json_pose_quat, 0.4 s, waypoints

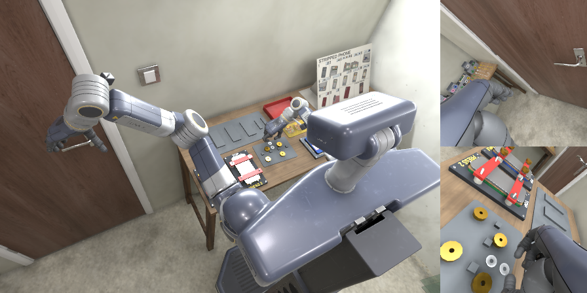R 509 -243 888, 0 1 -100, 8 100 1, 15, tips 18 26 107, 17 68 108, 6 44 74, -10 40 66, -22 39 59. L 423 527 1367, 0 0 -100, -59 -80 0, 96, tips 15 12 123, 21 -106 124, 4 -106 125, -13 -107 122, -28 -104 102. Base. Camera -95 392 1919, 53 -29 -80, -44 -90 4
{"right": {"position": [0.509, -0.243, 0.888], "rotation": [0.001, -0.042, -0.999, -0.003], "gripper": 0.015, "thumb": [0.018, 0.026, 0.107], "index": [0.017, 0.068, 0.108], "middle": [0.006, 0.044, 0.074], "ring": [-0.010, 0.040, 0.066], "little": [-0.022, 0.039, 0.059]}, "left": {"position": [0.423, 0.527, 1.367], "rotation": [0.001, 0.950, -0.312, 0.000], "gripper": 0.096, "thumb": [0.015, 0.012, 0.123], "index": [0.021, -0.106, 0.124], "middle": [0.004, -0.106, 0.125], "ring": [-0.013, -0.107, 0.122], "little": [-0.028, -0.104, 0.102]}, "base": [0.000, 0.000, 0.000]}

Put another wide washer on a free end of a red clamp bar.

{"right": {"position": [0.510, -0.241, 0.860], "rotation": [0.001, -0.042, -0.999, 0.001], "gripper": 0.016, "thumb": [0.017, 0.026, 0.107], "little": [-0.021, 0.039, 0.060]}}
